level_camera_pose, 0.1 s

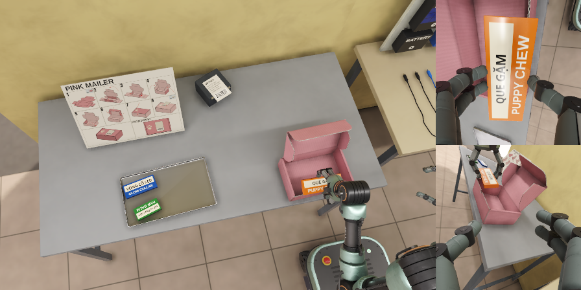R 735 1183 340, -92 21 33, 18 -51 84, 72, tips 0 -45 146, 12 44 147, -12 44 147. L 395 1238 347, -8 93 36, 15 37 -92, 51, tips 0 33 145, 12 -34 146, -12 -34 147. Base. Camera 2185, 1 93 38, 100 -1 0
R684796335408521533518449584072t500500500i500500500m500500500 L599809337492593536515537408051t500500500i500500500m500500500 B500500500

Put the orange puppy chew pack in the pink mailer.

R683796335408521533518449584072 L599809337492593536515537408036t500486497i500511498m500511498
